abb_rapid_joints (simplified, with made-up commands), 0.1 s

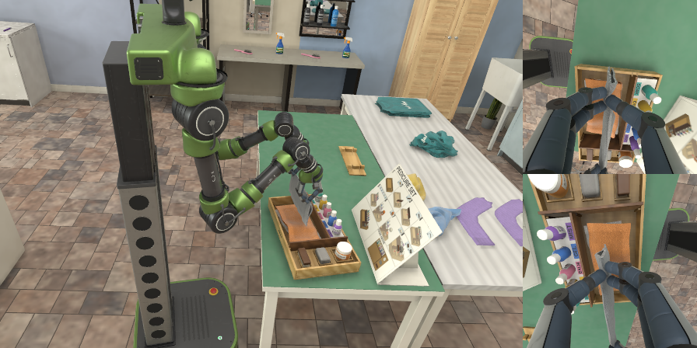R joints -21 3 122 -13 -87 -162, 487 -91 1013, 0 0 -100, -100 0 0, 0, tips 0 -14 143, 12 1 145, -12 2 145. L joints -20 4 121 -13 -87 -164, 497 98 1016, 0 1 -100, 100 0 0, 0, tips 0 3 143, 12 -12 144, -12 -11 146. Torso joints 704. Base. Camera 18 -1136 1866, 22 80 -56, 97 -22 7
T_ROB_R: MoveAbsJ [-21.4,2.9,121.8,-13.5,-86.7,-162.4], v10, fine, tool0;
T_ROB_R: g_MoveTo 0.0;
T_ROB_R: Set_thumb [0.0,-13.9,143.1];
T_ROB_R: Set_index [11.5,1.5,144.5];
T_ROB_R: Set_middle [-11.5,1.9,145.3];
T_ROB_L: MoveAbsJ [-19.6,3.9,121.1,-12.7,-86.5,-164.2], v10, fine, tool0;
T_ROB_L: g_MoveTo 0.0;
T_ROB_L: Set_thumb [0.0,2.9,143.1];
T_ROB_L: Set_index [11.5,-12.3,144.1];
T_ROB_L: Set_middle [-11.5,-11.0,146.0];
Set_torso [704.5];
Set_base [0.0,0.0,0.0];

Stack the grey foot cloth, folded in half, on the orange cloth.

T_ROB_R: MoveAbsJ [-21.5,2.9,121.7,-13.6,-86.8,-162.4], v80, fine, tool0;
T_ROB_R: Set_thumb [0.0,1.9,135.3];
T_ROB_R: Set_index [11.5,-11.1,138.1];
T_ROB_R: Set_middle [-11.5,-11.9,137.5];
T_ROB_L: MoveAbsJ [-19.4,3.8,121.2,-12.6,-86.5,-164.3], v80, fine, tool0;
T_ROB_L: Set_thumb [0.0,-12.7,134.1];
T_ROB_L: Set_index [11.5,-3.4,140.6];
T_ROB_L: Set_middle [-11.5,4.7,139.7];
Set_base [-1.7,-14.2,0.1];
